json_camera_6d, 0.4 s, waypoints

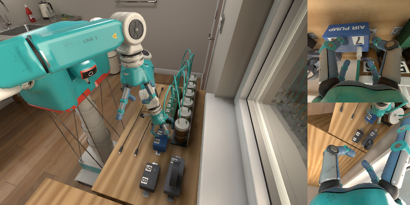R -47 -2 484, 7 81 58, 87 23 -43, 25, tips 0 -19 111, 96 0 109, 0 19 111, -96 0 109. L 55 144 755, 36 81 46, -33 -36 88, 76, tips 0 47 123, 39 0 122, 0 -43 123, -42 0 123. Base. Camera 672, -4 -75 -66
{"right": {"position": [-0.047, -0.002, 0.484], "rotation": [0.479, -0.539, 0.693, 0.875, 0.226, -0.429], "gripper": 0.025, "thumb": [0.000, -0.019, 0.111], "index": [0.096, 0.000, 0.109], "middle": [0.000, 0.019, 0.111], "ring": [-0.096, 0.000, 0.109]}, "left": {"position": [0.055, 0.144, 0.755], "rotation": [-0.876, 0.463, -0.137, -0.326, -0.357, 0.875], "gripper": 0.076, "thumb": [0.000, 0.047, 0.123], "index": [0.039, 0.000, 0.122], "middle": [0.000, -0.043, 0.123], "ring": [-0.042, 0.000, 0.123]}, "base": [0.000, 0.000, 0.000]}

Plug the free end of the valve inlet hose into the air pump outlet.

{"right": {"position": [-0.047, -0.002, 0.485], "rotation": [0.479, -0.538, 0.693, 0.875, 0.226, -0.429], "gripper": 0.025, "thumb": [0.000, -0.020, 0.111], "index": [0.096, 0.000, 0.109], "middle": [0.000, 0.019, 0.112], "ring": [-0.097, 0.000, 0.109]}, "left": {"position": [0.052, 0.142, 0.758], "rotation": [-0.875, 0.466, -0.132, -0.325, -0.363, 0.873], "gripper": 0.073, "thumb": [0.000, 0.044, 0.123], "index": [0.049, 0.000, 0.123], "middle": [0.000, -0.043, 0.123], "ring": [-0.043, 0.000, 0.123]}, "base": [0.000, 0.000, 0.000]}
